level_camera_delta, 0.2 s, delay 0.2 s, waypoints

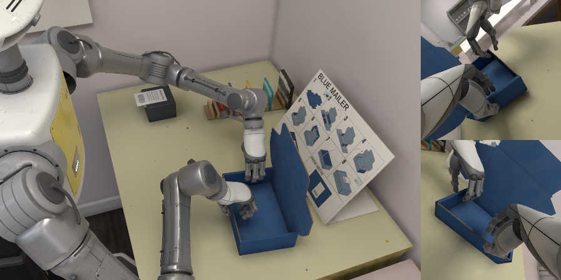R 76 982 693, 1 100 0, 96 -1 28, 24, tips 15 31 134, 25 70 135, 6 70 135, -11 71 131. L 129 1007 860, 1 100 -6, -9 6 99, 29, tips 15 -28 134, 25 -74 135, 6 -74 135, -12 -74 132. Base. Camera 1074, 0 71 71, 100 -1 0

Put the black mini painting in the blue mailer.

R500483500500499500501t500499500i500500500m500500500r500500500 L479439497506500500499t500500500i500500500m500500500r500500500 B500500500
